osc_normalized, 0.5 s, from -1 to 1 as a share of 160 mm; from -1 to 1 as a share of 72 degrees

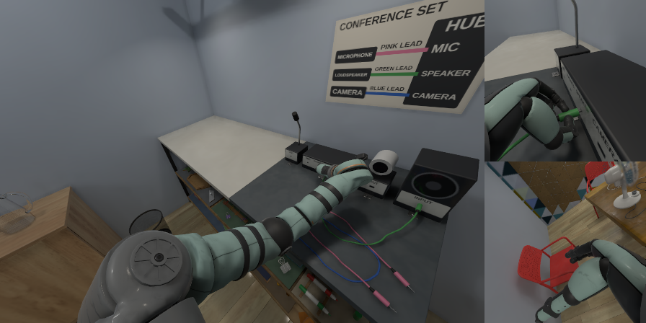R 148 -402 454, 91 -30 -29, -39 -83 -39, 81, tips 13 -10 103, 18 89 104, 3 90 105. L 714 270 35, 62 7 -78, 9 -100 -1, 1, tips 14 -28 90, 16 -46 92, 6 -38 52. Base. Head 49 27. Camera 158 69 502, 48 67 -56, 74 -65 -15

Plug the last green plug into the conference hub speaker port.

[0.000, 0.002, 0.000, 0.000, 0.000, 0.000, -1.00, 0.000, 0.000, 0.000, 0.000, 0.000, 0.000, 0.000, 0.000, 0.000, 0.059, 0.000, -0.004, 0.001, 0.000, 0.005, 1.00, 0.000, 0.000, 0.000, 0.000, 0.000, 0.000, 0.000, 0.000, 0.000, 0.000, 0.000, 0.000, 0.000, 0.000]
